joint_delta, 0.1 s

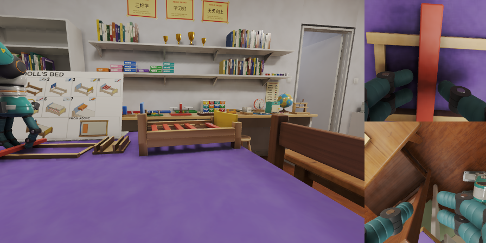R joints 135 105 -85 133 111 -91 -122, 375 -293 970, 9 0 -100, -100 0 -9, 25, tips 0 -22 145, 12 21 146, -12 21 147. L joints 74 124 -95 77 -48 59 -94, 263 729 808, -1 0 -100, 61 -80 0, 27, tips 0 23 145, 12 -21 146, -12 -21 147. Torso joints 367. Base. Head 34 9. Camera 170 52 948, 82 56 -15, 56 -83 0

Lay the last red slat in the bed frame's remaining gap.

R500500500500500500500499t500500500i500500500m500500500 L500500500501499499501495t500495500i500504500m500505500 B500500500
